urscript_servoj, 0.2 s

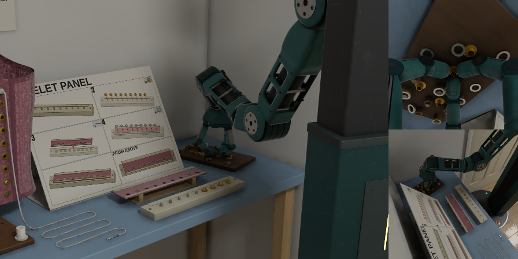R joints -8 25 81 -33 -83 -125, 557 4 764, 0 0 -100, -64 77 0, 12, tips 0 -14 136, 12 7 137, -13 7 137. Torso joints 617. Base. Camera -1028 729 1391, 88 -36 -30, -37 -93 3
servoj([-0.1345, 0.4331, 1.4176, -0.5792, -1.4540, -2.1864])
rq_move(234)
set_thumb([0.000, -0.014, 0.136])
set_index([0.012, 0.007, 0.137])
set_middle([-0.013, 0.007, 0.137])
set_torso([0.617])
set_base([0.000, 0.000, 0.0000])

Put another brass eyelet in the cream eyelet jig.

servoj([-0.1343, 0.4327, 1.4188, -0.5791, -1.4540, -2.1868])
rq_move(250)
set_thumb([0.000, -0.009, 0.136])
set_index([0.007, 0.004, 0.137])
set_middle([-0.008, 0.004, 0.137])
set_base([0.000, 0.000, 0.0003])
